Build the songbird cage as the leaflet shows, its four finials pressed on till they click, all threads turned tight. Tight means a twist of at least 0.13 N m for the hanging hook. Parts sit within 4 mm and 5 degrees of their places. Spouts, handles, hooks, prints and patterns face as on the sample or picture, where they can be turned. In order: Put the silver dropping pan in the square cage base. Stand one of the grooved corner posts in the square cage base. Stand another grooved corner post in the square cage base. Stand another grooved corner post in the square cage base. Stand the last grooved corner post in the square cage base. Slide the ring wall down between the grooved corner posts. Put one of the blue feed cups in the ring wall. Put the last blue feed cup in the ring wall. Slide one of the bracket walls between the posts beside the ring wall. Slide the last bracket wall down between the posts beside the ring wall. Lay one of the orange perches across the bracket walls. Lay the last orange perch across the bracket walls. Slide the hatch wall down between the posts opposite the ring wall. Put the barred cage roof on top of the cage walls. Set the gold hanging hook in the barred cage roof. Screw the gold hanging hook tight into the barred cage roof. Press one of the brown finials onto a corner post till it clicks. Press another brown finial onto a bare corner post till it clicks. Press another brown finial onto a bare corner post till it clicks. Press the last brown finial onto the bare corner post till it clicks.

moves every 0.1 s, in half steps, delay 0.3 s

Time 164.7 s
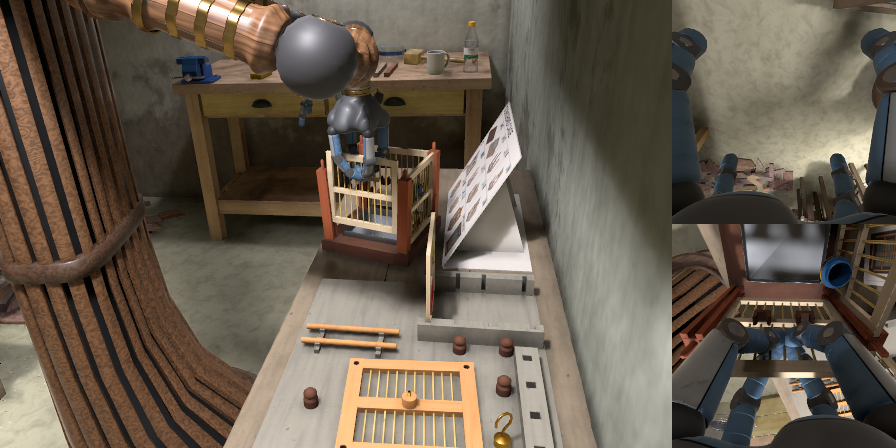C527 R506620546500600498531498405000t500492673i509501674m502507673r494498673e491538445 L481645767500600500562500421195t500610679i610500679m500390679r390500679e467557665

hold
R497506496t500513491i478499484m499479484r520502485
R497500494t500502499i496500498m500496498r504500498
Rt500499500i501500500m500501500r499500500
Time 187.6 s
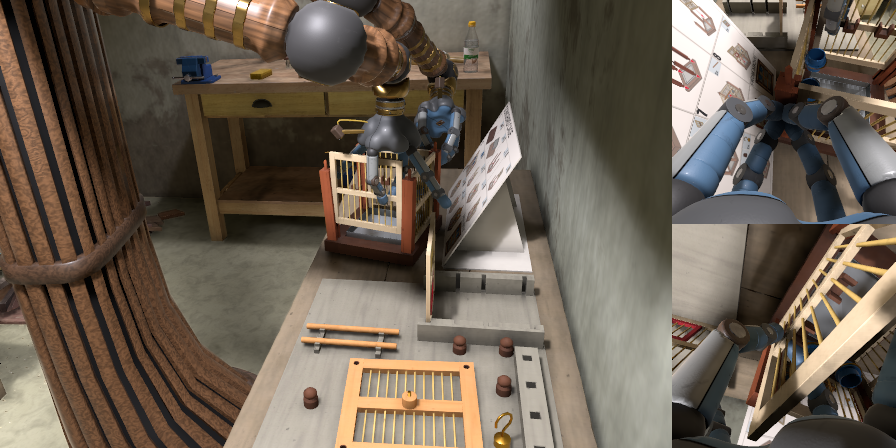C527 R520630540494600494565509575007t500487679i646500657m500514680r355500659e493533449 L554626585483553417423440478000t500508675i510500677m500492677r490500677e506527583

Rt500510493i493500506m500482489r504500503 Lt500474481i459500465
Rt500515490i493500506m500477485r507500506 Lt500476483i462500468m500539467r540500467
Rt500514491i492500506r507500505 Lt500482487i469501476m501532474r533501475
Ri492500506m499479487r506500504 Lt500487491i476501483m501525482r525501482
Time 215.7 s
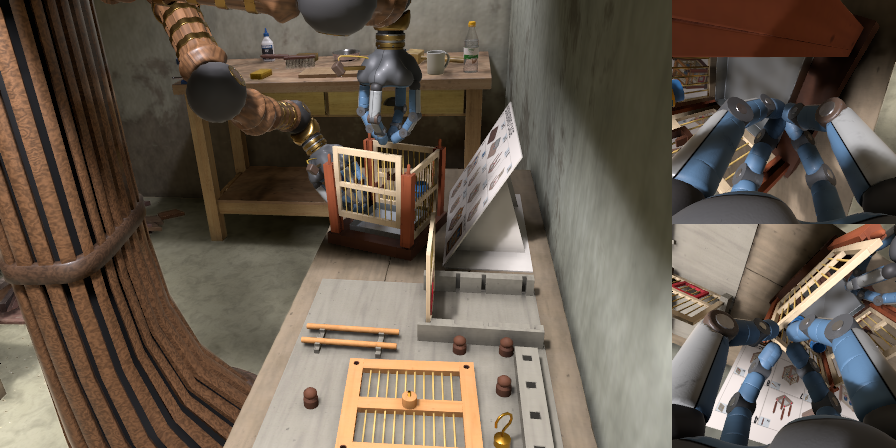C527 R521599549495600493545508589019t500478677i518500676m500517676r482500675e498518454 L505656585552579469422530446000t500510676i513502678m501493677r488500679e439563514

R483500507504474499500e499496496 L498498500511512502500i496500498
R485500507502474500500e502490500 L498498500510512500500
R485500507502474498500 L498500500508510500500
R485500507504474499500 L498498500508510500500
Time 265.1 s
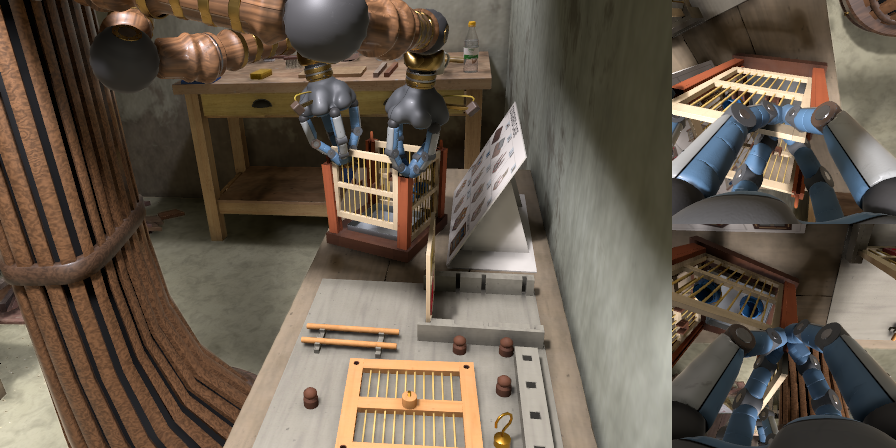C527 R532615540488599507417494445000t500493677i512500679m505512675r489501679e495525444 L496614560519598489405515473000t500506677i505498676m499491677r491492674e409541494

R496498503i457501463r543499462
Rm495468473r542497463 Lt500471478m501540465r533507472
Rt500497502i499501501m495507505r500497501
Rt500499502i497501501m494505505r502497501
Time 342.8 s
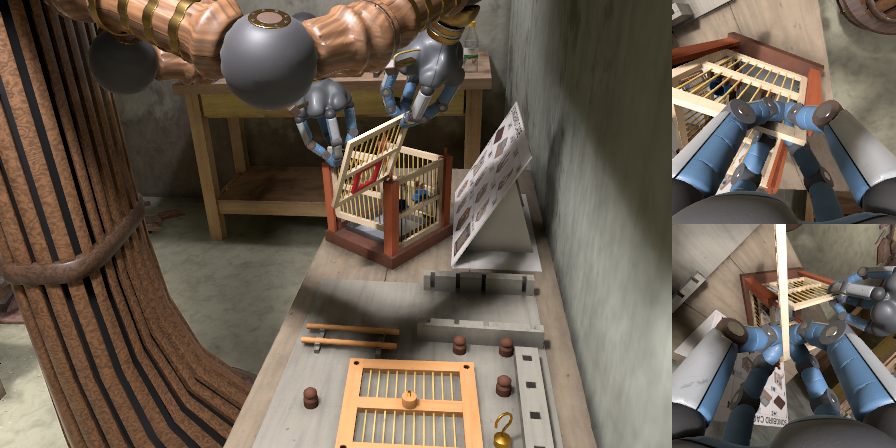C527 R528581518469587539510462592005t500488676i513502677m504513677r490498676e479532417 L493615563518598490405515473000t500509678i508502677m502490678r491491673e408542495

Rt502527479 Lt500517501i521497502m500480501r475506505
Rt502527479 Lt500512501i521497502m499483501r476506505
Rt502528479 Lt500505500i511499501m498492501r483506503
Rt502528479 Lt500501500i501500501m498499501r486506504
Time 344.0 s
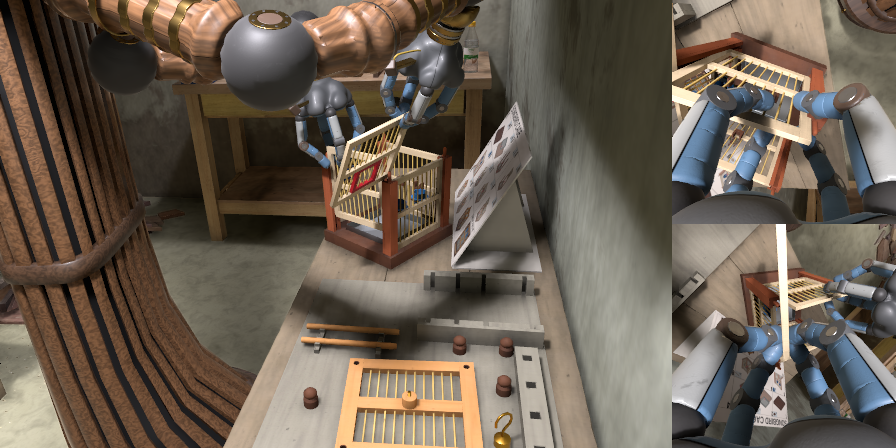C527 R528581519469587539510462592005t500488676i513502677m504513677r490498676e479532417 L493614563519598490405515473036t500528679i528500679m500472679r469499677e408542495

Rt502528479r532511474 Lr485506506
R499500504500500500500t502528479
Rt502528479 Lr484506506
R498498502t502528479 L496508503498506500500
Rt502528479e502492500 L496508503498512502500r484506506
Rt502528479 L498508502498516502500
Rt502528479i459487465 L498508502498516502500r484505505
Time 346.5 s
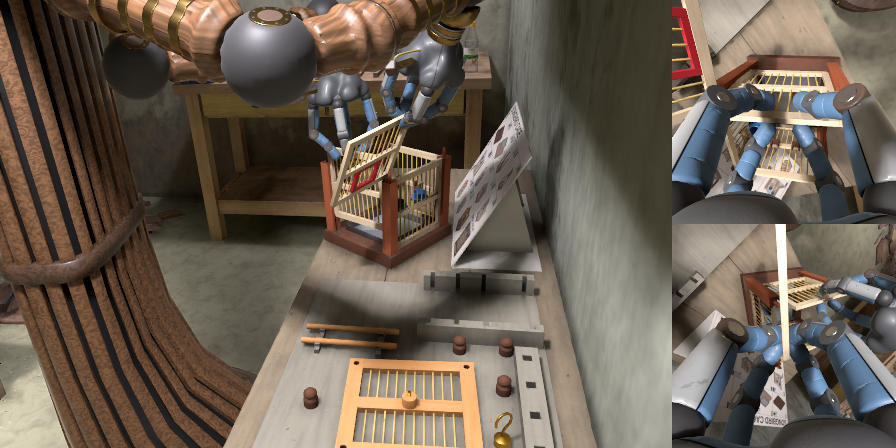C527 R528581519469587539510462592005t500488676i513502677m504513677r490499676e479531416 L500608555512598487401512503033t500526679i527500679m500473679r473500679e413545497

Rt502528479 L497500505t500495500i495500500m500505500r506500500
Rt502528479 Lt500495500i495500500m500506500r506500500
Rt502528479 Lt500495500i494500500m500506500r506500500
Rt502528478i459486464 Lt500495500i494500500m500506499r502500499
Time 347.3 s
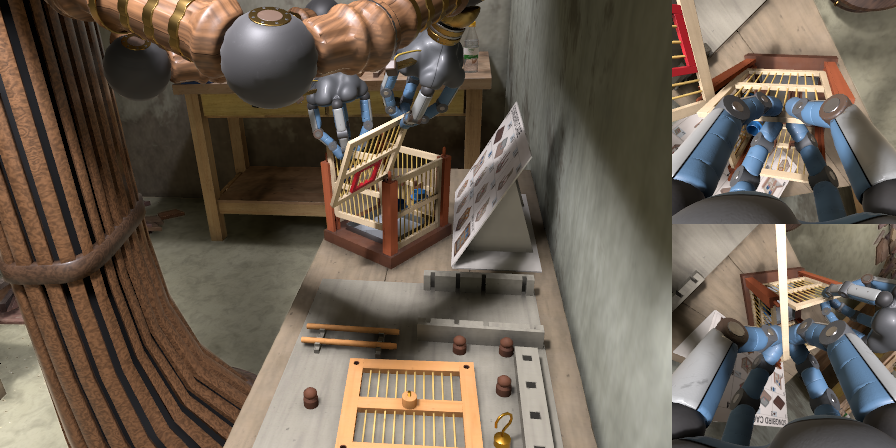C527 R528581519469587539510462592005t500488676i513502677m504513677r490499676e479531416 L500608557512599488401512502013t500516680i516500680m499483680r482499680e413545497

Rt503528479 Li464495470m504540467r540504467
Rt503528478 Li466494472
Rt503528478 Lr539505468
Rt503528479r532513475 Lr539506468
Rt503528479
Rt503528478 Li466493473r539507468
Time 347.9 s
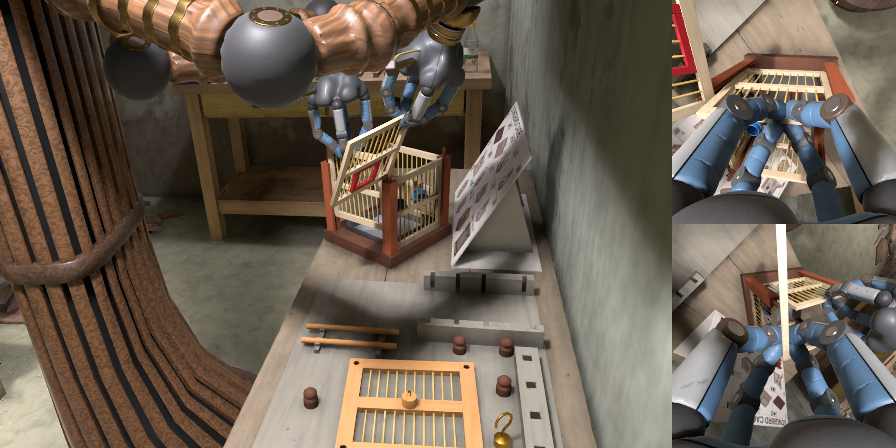C527 R528581519469587539510462592005t500488676i513502677m504513677r490499676e479531416 L500608557512599488401512502006t500513677i510503675m498488677r488497677e413545497

Rt503528478
Rt503528478i459485464 L498496502i466492473
Rt503528478
Rt503528478 L498496502t499472479i467491472m505539467r539508467
Rt503528479
Rt503528479 Lt499472479i467490473r539509468
R497500505t503528478
R494496509495500497500t503528478 Lt499472479i467489473m506539467r539510467
R488490514491500494500t503528478
R486484521486500492500t503528478
R488482521484500493500t503528478m489460466 Lt499472479i467488473r539512467
R486478521484500493500t503528478
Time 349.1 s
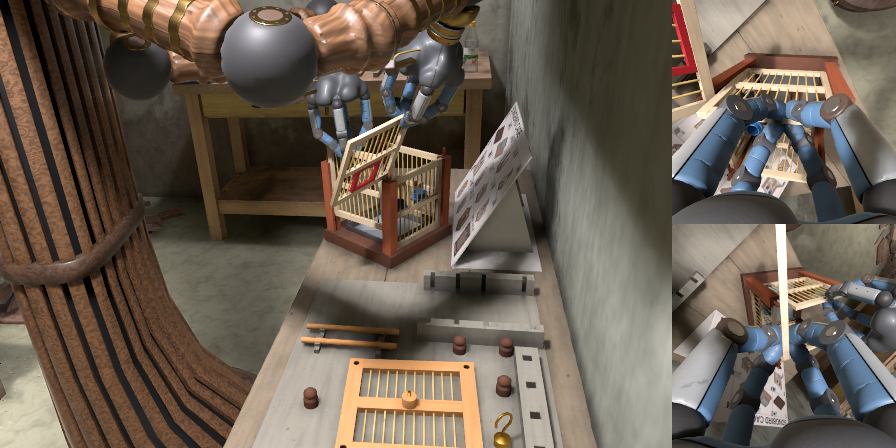C527 R528580519470588538510463593005t500488676i513502677m504513677r490499676e479530417 L500608557512599488401512502006t500513677i510503675m498487677r488497677e413545497

R486474521486500492500t503528479 Lt499472479i467487473
R487470519488500492500t503528479 Lt499472479r539513467
R489468516489500494500t503528478 L498498500500500502500t499472479m507540467
R490464514491500496500t503528478e517462515 L500498500t499472479i467486473r539514467
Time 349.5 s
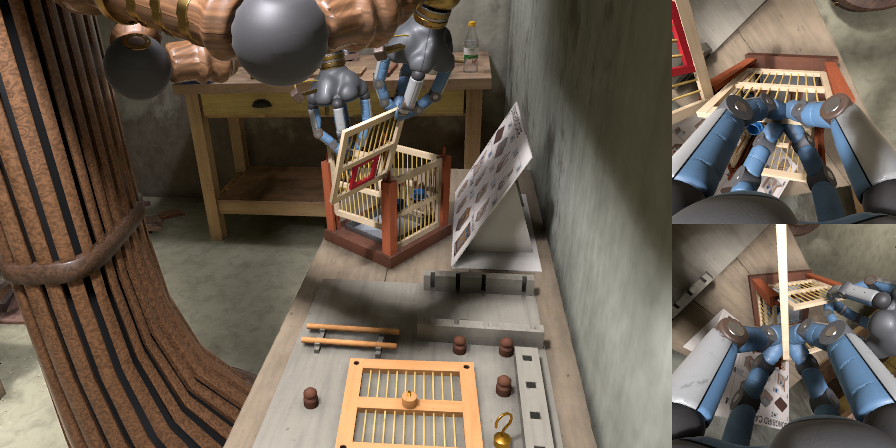C527 R525576524476593527508474596005t500488676i513502677m504513677r490498676e483523420 L500608557512599488401512502006t500513677i510503675m498487677r488497677e413545497

R492460514491500496500t503528478 L502498500502500502500t498472479
R494460509t503528478 L502500500503500504500t498472479i467485474
R495462507t503528478r531514475 L502500500503500504500t498471479r539515467
R496468503t503528478i459484464 L504498499503500504500t498471479
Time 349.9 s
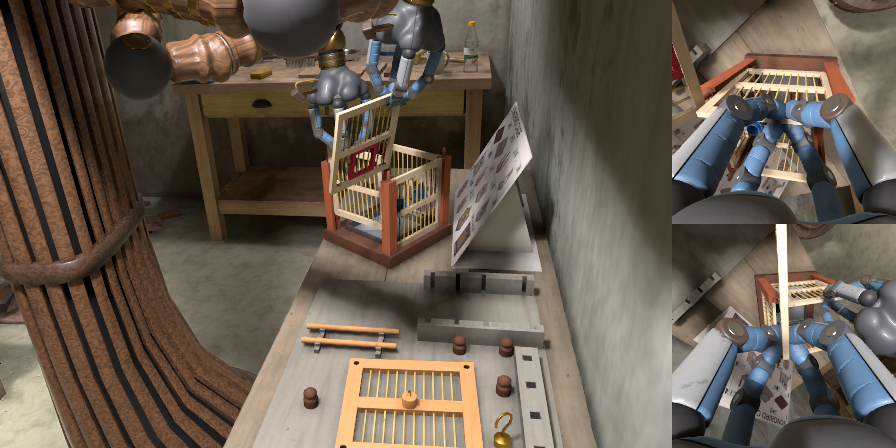C527 R524569526481596520507481598005t500488676i513502677m504513677r490498676e487515423 L500608556511599489401511502006t500513677i510503675m498488677r488498677e413545497

R498474502t503528478 L504498497503500504500t498471478i467484473r539516467
R498480502t503528478 L502498500503500504500t498471478m508539467
R498484502t503528478 L502498500t498471478
Rt503528478 L500500502502500502500t498471478i468483473
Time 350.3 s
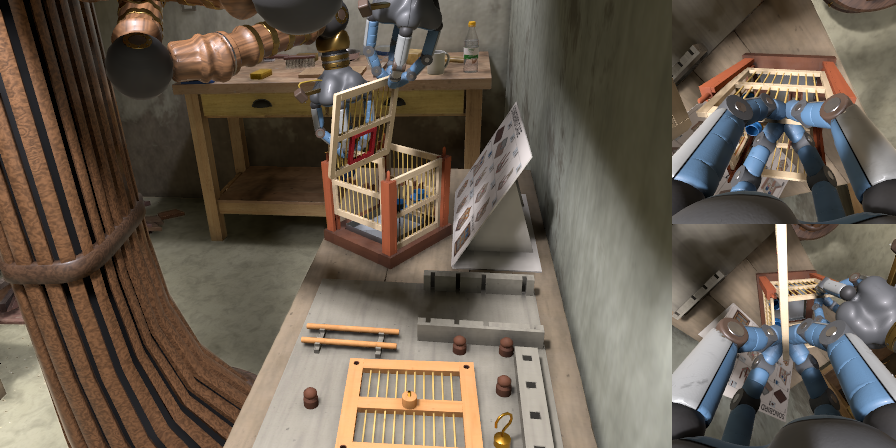C527 R524562526481596519507482598005t500488676i513502677m504513677r490498676e488511423 L501608556508599491400508503006t500513677i510503676m498488677r488498677e414545497

Rt503528478 L498500502t498471478r539517466
Rt503528478 L498500502500500500500t498471478i468482473
Rt503529478 Lt498471478r539518466
Rt503529478 Lt498471478
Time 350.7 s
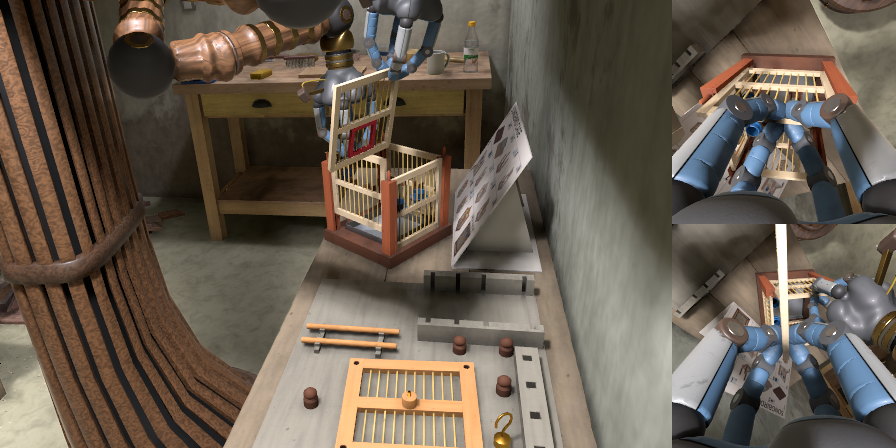C527 R524560526481596519507481598005t500488676i513502677m504513677r490498676e488511424 L502608555506600493400507503006t500513677i510503676m498488677r488498677e414545497

Rt503528478 Lt498471478i468481473m509540466r539519466
Rt503528478 Lt498471478
Rt503529478 L496500503t498471478
Rt503529478 Lt498471478i468480474r539520466
Rt503529478 Lt497471478
Rt503529478 Lt497471478i468479474
Rt503529478 Lt497471478r539521466
Rt503529478 L498502502t497471477m510540466
Rt503529478r531515475 L498506502t497471477i468478473
Rt503529478 L496508503t497471477
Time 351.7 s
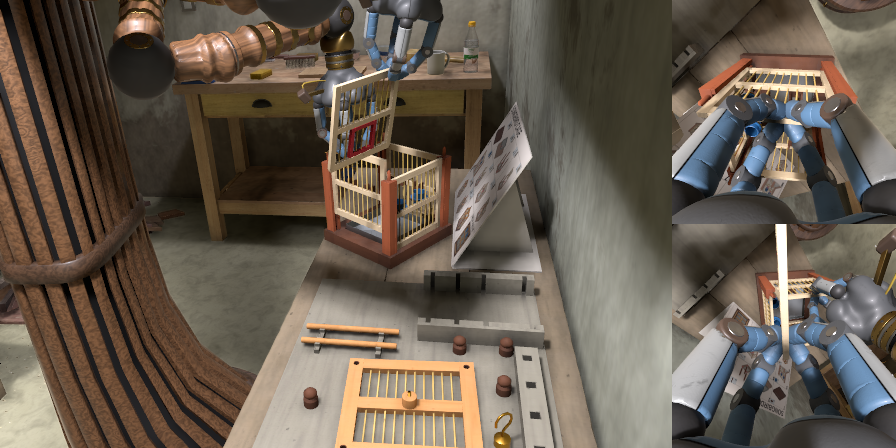C527 R524560526481596520507481598005t500488676i513502677m504513677r490499676e488511424 L502608555507600493400507503006t500513677i511503676m498488677r487498677e414545497

Rt503529478 L496510503498500498500t497471477
Rt503529478 L496510503t497471477
Rt503529478i459483464 L496510503t497471478
Rt503529478 L496510503t497471478m511540466
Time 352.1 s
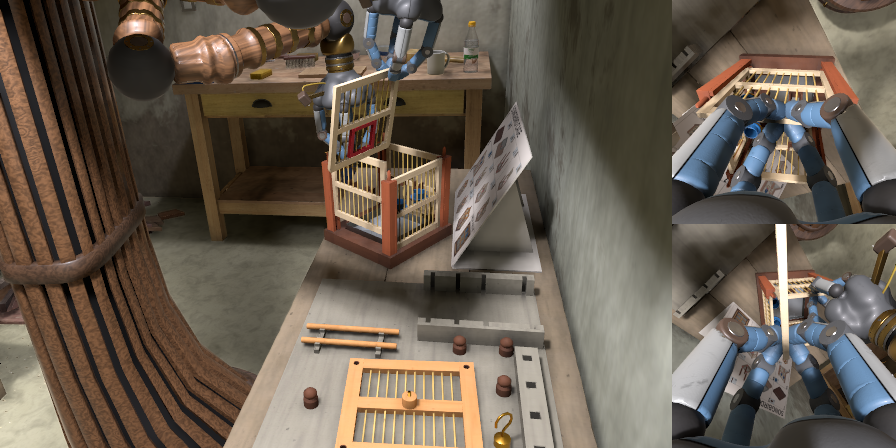C527 R524560526481596520507481598005t500488676i513502677m504513677r490499676e488511424 L501610556507599492400507503006t500513677i511502676m498487677r487498677e414546497

Rt503529478 L498510502t497471478
Rt503529478 L499510504t497471478e508498499
Rt503529478 L499510504t497471478
Rt503529478 L498510502t497471477
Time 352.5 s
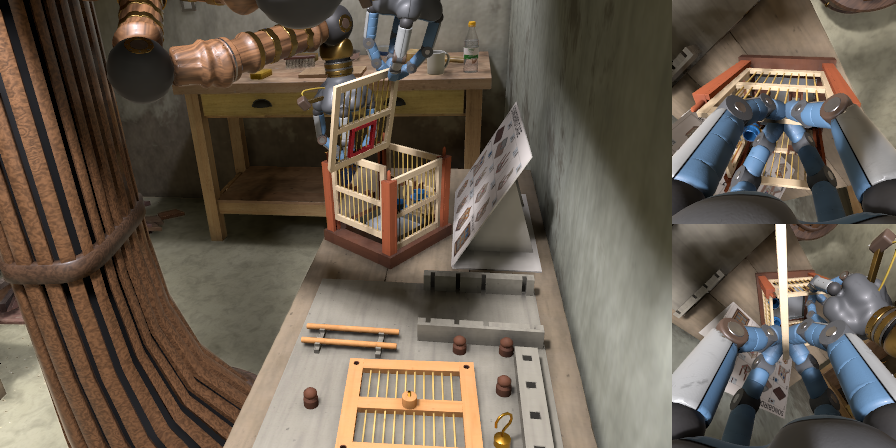C527 R524560526481596520507481598005t500488676i513502677m504513677r490499676e488511424 L501613556507599492400507503006t500513677i511502676m498487677r487498677e413547498

Rt503529478 L498510502t497471477
Rt503529478m488460466 L496510503t497471477
Rt503529478i459483463 L496510503t497471477
Rt503529478 L496510503t496471477m512540465
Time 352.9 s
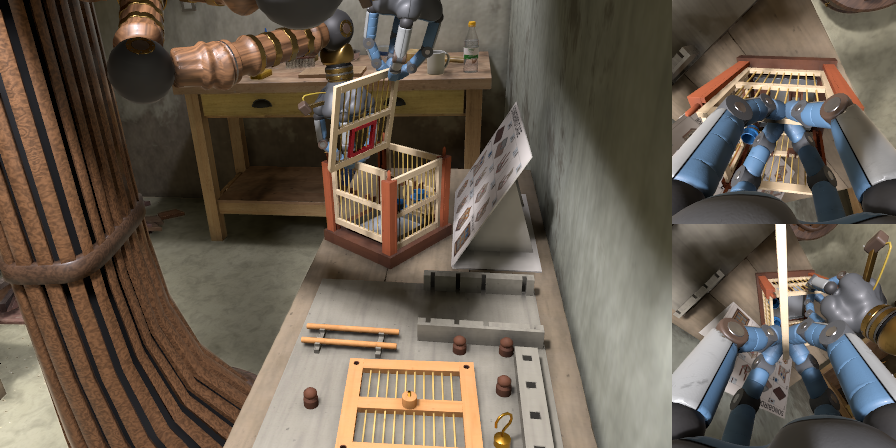C527 R524560526481596520507481598005t500488676i513502677m504513677r490499676e488511424 L501615556507599492400507503006t500513677i511502676m498487677r487498677e414547498

R496498503t503529478 L498510502t496471477
Rt503529478 L498510502t496471477
Rt503529478 L498510502t496471477
Rt503529478 L498510502t496470477
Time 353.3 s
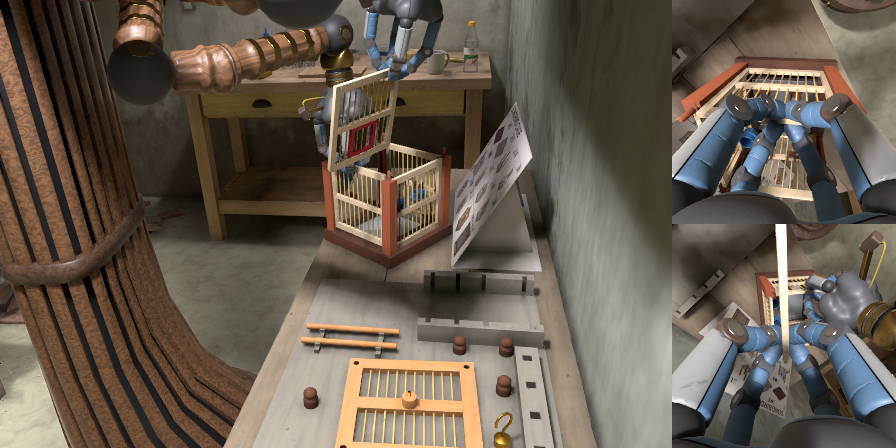C527 R524560526481596519507481598005t500488676i513502677m504513677r490499676e488511424 L501618556507599492400507503006t500513677i511502676m498487677r488498677e413548498

Rt503529478 L498510502t496470477
Rt503529478 L496510503t496470477
Rt503529478 L498498502t496470477m513540465
Rt503529478 L498498502t496471477
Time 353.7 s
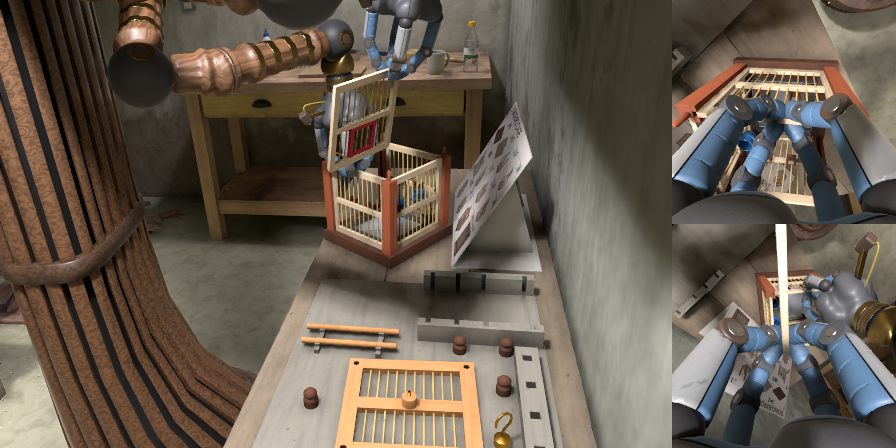C527 R524560526481596520507481598005t500488676i513502677m504513677r490499676e488511424 L501620556507599492400508503006t500513677i511502676m498487677r488498677e413549499

Rt503529478 Lt496470477
Rt503529478 Lt496470477
Rt503529478i459482463 Lt496470477
Rt503529478r531516475 Lt496470477
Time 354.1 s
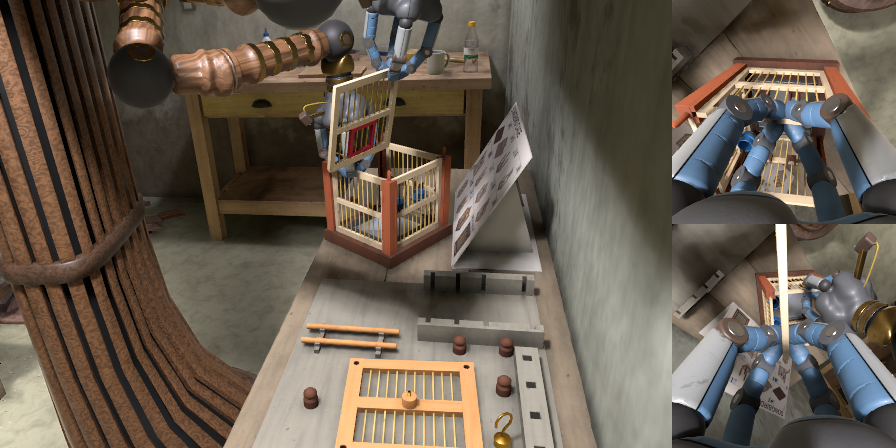C527 R524560527481596520507481598005t500488676i513502677m504513677r490499676e488511424 L501620556507599492400507503006t500513677i511502676m498487677r488498677e413549499

Rt503529478 Lt497475482i473482479m509535472r534518473
Rt503529478 Lt499490494i489496494m504514492r514504492
Rt503529478 Lt500501500i501500500m500499500r499500500
Rt503529478 Lt500501500
Rt503529478 Lt500501499i502499499m501499499r499501499
Rt503529477 Lt500501499i502499499m501499499r499501499
Rt503529477 Lt500505499i506499500m501495499r495501499
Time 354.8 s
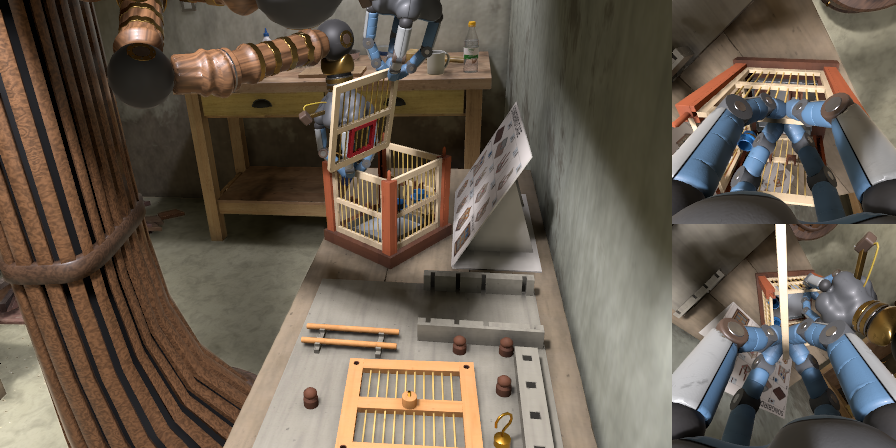C527 R524560526481596520507481598005t500488676i513502677m504513677r490499676e488511424 L501620556507599492400507502011t500515678i513503676m497485678r485497678e413549499

Rt503529478 Lt500513501i515497502m502487501r487502501
Rt503529478 Lt500520501i520497502m502481501r480503501
Rt503529477 Lt500519502i520498503m502480502r480502502
Rt504529477 Lt500511501m501487501r487501501
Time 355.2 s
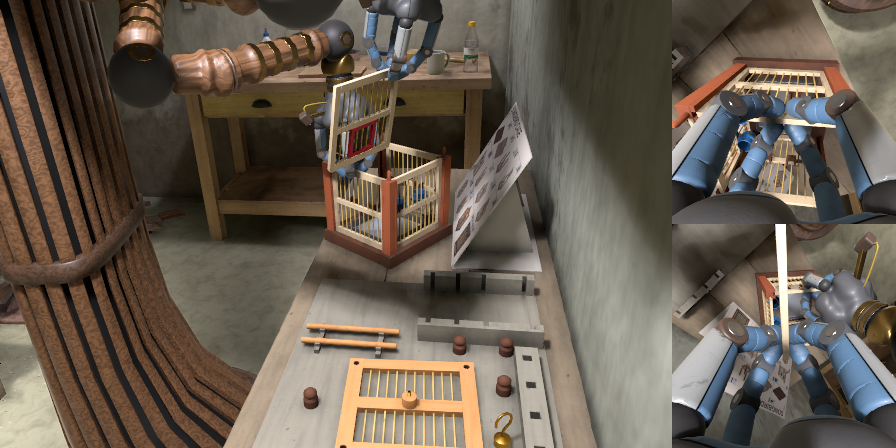C527 R524560526481596520507481598005t500488676i513502677m504513677r490499676e488511424 L501620556507599492400507503023t500522677i519502676m498480677r480498677e413549499

Rt504529477 Lt500504501i507500501
Rt504529478
Rt504529477
Rt504529477
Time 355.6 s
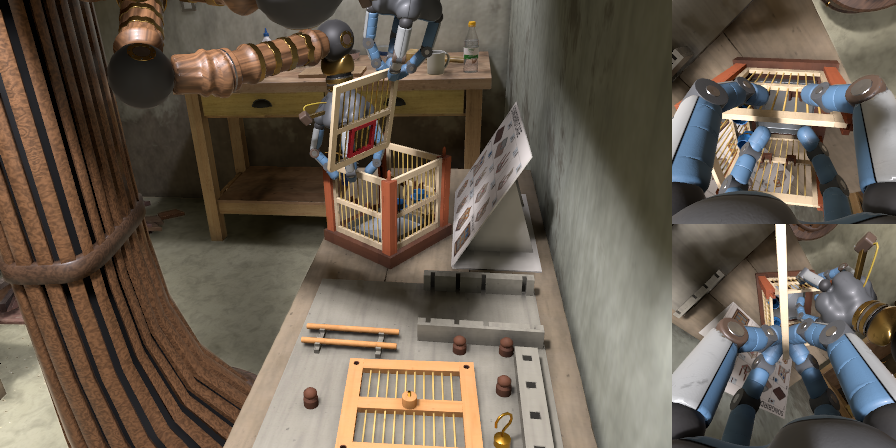C527 R524560526481596520507481598005t500488676i513502677m504513677r490499676e488511424 L501620556507599492400507503060t500540679i539500679m500461679r460500679e413549499

Rt504529477
Rt504529477 L496498501
Rt504529477 L496482501
Rt504529477 L498462500
Rt504529477 L498446498
Rt504529477 L495438497
Rt504529477 L494436491
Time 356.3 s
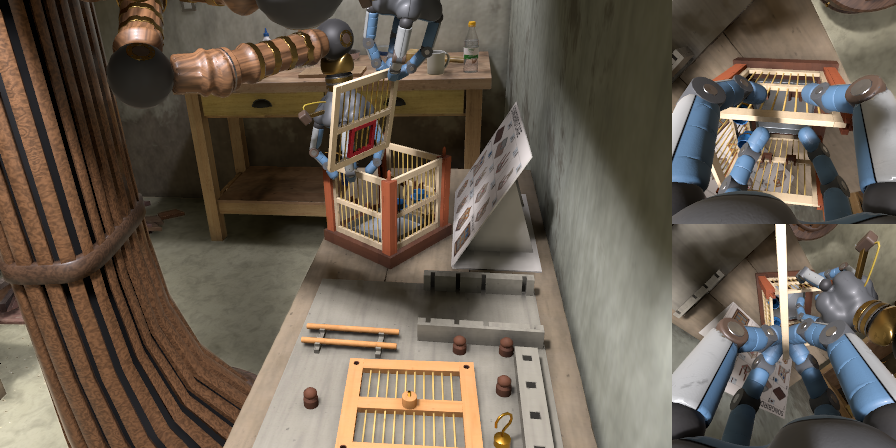C527 R524560527481596520507481598005t500488676i513502677m504513677r490499676e488511424 L501616555507599492400507503060t500540679i539500679m500460679r460500679e413548498

Rt504529477 L493438487
Rt504529477 L494450489e504470487
Rt504529477m487460466 L494464491
Rt504529477i459481463 L495480495
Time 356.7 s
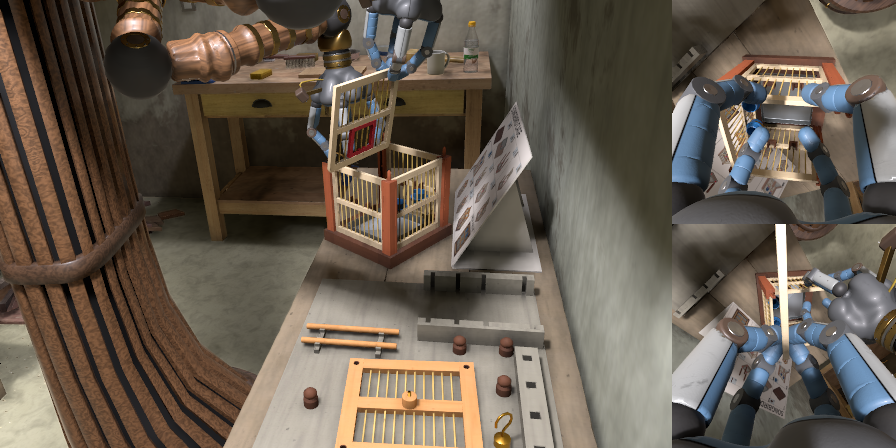C527 R524560526481596520507481598005t500488676i513502677m504513677r490499676e488511424 L500604554507599492400508502060t500540679i539500679m500460679r460500679e413542495

Rt504529477
Rt504529477 L498498502
Rt504529477r531517475
R498498500t504529477 L499498504
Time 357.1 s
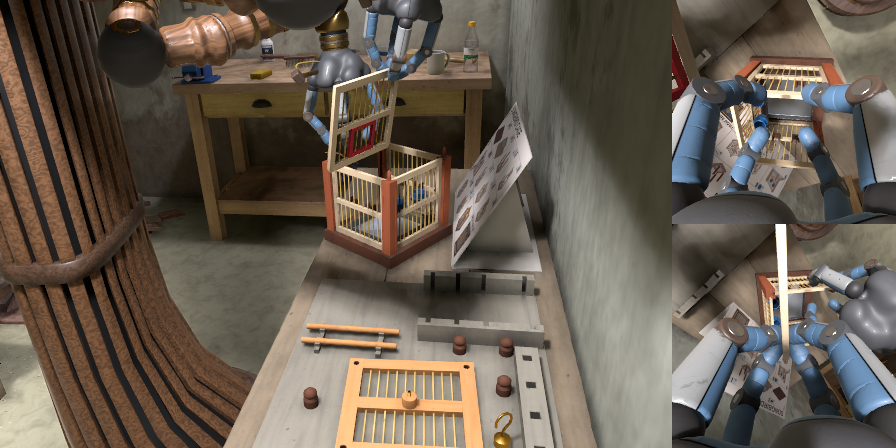C527 R524560527481596520507481598005t500488676i513502677m504513677r490499676e488511424 L500597552507599492400507503060t500540679i539500679m500460679r460500679e413539494

R504508491498492498500t504529477 L496498523498494500500
R512520477495482495500t504529477 L492500546498486500500
R517526472495478493500t504529477 L492500575498478502500e558482503
R521528470495476493500t504529477 L491500595498472502500e582458501
R520530468495474493500t504529477 L489500606499468504500e594470513
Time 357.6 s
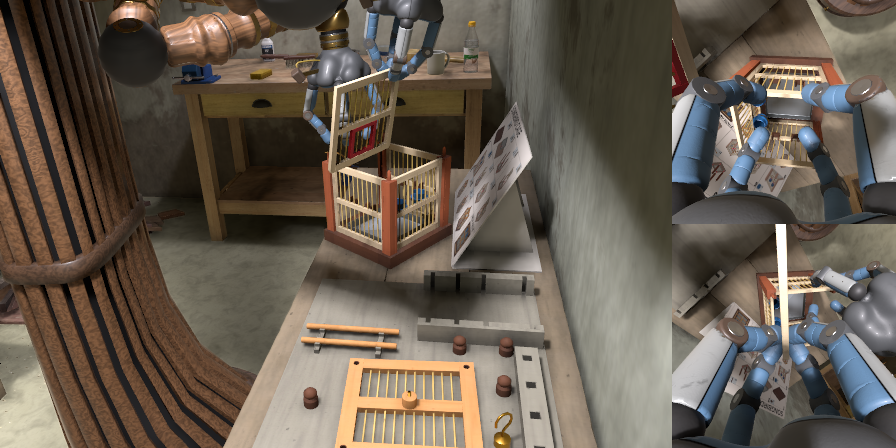C527 R525562524481597517500483599005t500488676i513502677m504513677r490499676e488511423 L499597556507599491400507498060t500540679i539500679m500460679r460500679e416539495

R520530466492474491500t504529477 L488500610501468504500e595496529
R518528466492476491500t504529477 L488498612501466504500
R518528468492476491500t504529477 L488498610501466504500
R518528468494476491500t504529477 L488498610501468504500e605488549
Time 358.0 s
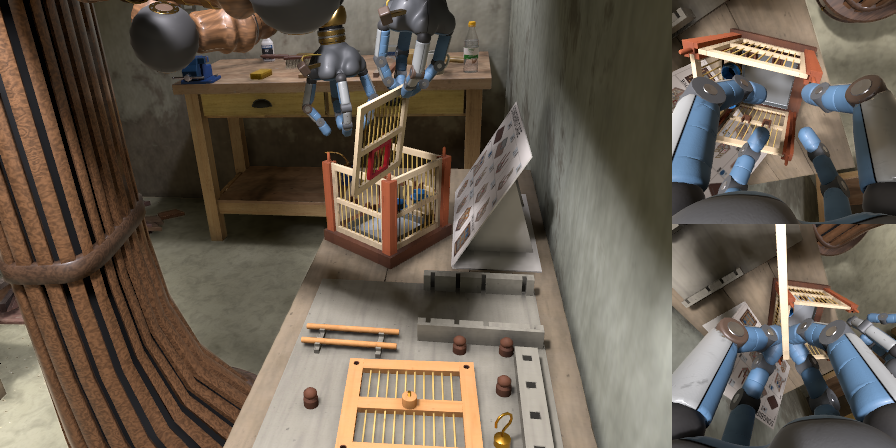C527 R530568517483598511483486598005t500488676i513502677m504513677r490499676e487512422 L498597575507599492403505478060t500540679i539500679m500460679r460500679e435534498

R518530468495476493500t504529477 L488500610500468502500e614462554
R517534470495478493500t504529477 L488502610500468502500e610474565
R516538475495480493500t504529477 L490506610501468504500e598500575
R510542480495484495500t504529477 L490512610501466504500e587514583
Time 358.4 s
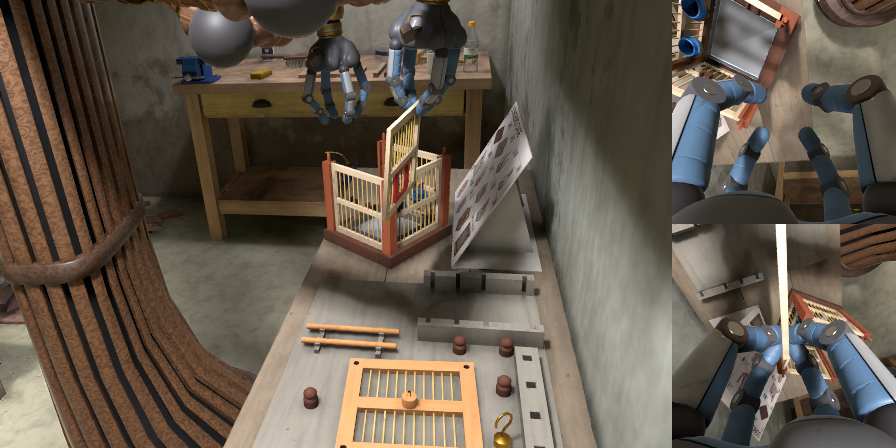C527 R534575509488599504464492593005t500488676i513502677m504513677r490499676e485513419 L496597599506600493411502455060t500540679i539500679m500460679r460500679e458531509

R509544484495488495500t504529477 L488518610501466504500e579516587
R504548489497490496500t504529477 L488524608502468502500e568522589
R501548494497494496500t504529477 L489526606502470502500e562518592
R499550496t504529477 L489530604500470502500
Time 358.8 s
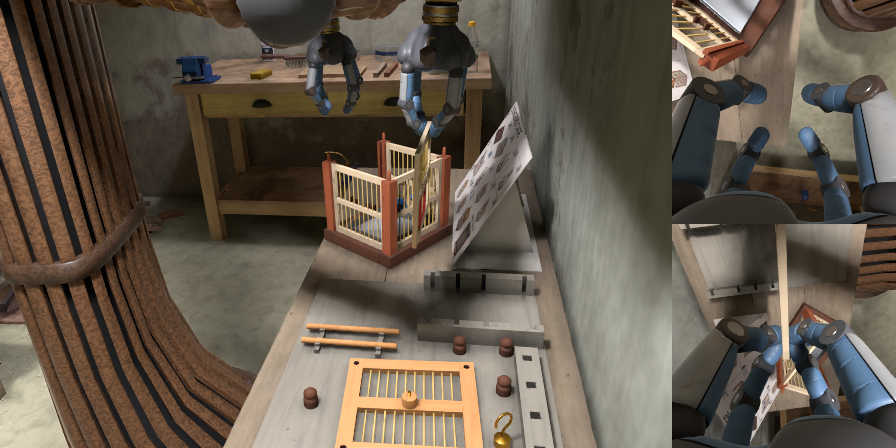C527 R538584503492600499452497587005t500488676i513502677m504513677r490499676e484516418 L494599622505600493425499434060t500540679i539500679m500460679r460500679e479532527

R500548500t504529477 L489532604500468502500
R498550502500500500500t504529477e500524508 L489534604502468502500
R498550502t504529477e500522508 L489532604502470502500
R496550501t504529477e498526509 L489532604502470502500
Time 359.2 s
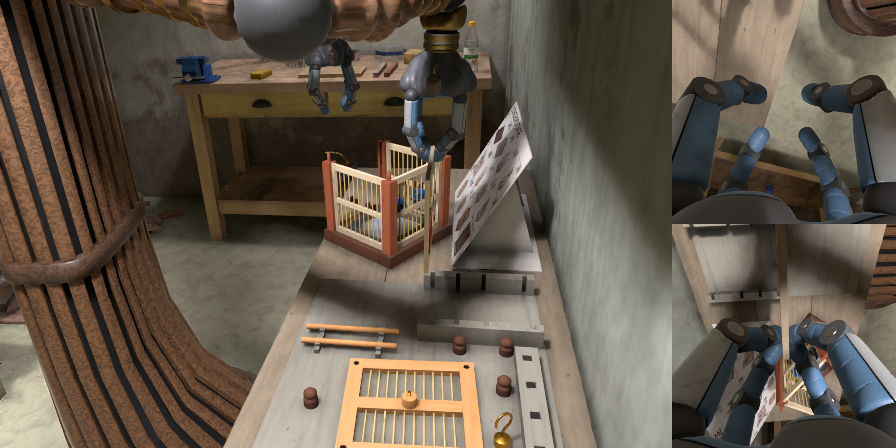C527 R539596501494600497448499586005t500488676i513502677m504513677r490499676e483521418 L492606646504600494443498418060t500540679i539500679m500460679r460500679e492536549

R496550501t504529477e498528511 L489532604502470502500
R498546498t504529477e500524512 L491534601502470502500
R498538500t504529477 L491532601502468500500
R498520500t504529477 L491532601502468500500e512504595
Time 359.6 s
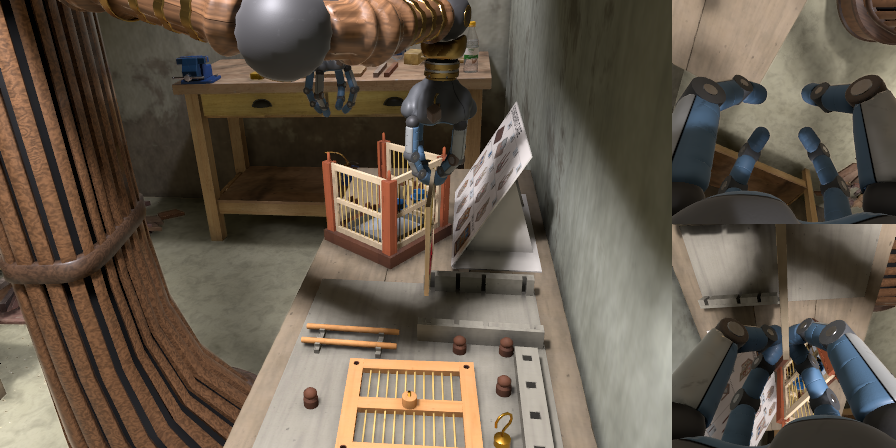C527 R539607502493600498448499585005t500488676i513502677m504513677r490499676e482527419 L490613668503600495464497407060t500540679i539500679m500460679r460500679e500540572

Rt504529477 L491532603504470501500e501516591
Rt504529477 L491532601504470501500e493524591
Rt504529477i459480463 L491532601502470500500e491516593
Rt504529477 L493532601502470500500e489506596
